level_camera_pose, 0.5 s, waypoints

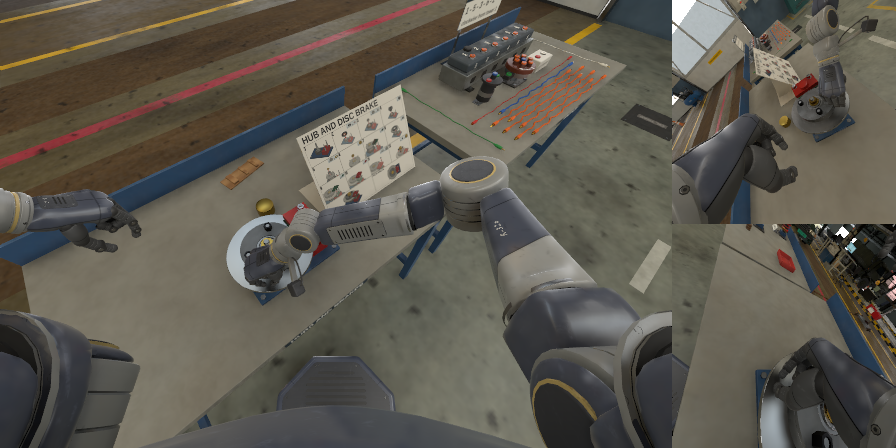R -172 650 239, -1 100 0, -99 -1 -13, 0, tips 16 36 123, 16 60 125, 7 43 74, -10 40 66, -21 39 59. L -409 446 250, 0 100 1, -71 0 -70, 16, tips 15 -25 124, 15 -69 126, 6 -44 74, -10 -40 66, -22 -39 59. Base. Head 0 57. Camera 756, 0 84 54, 100 0 0
R457663310499600500401499487000t500500500i500500500m500500500r500500500l500500500 L398612313500600501429500430016t500500500i500500500m500500500r500500500l500500500 B500500500 E500500

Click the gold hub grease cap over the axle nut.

R460664310500600499402499478013t499490502i499507502 Lr500500499
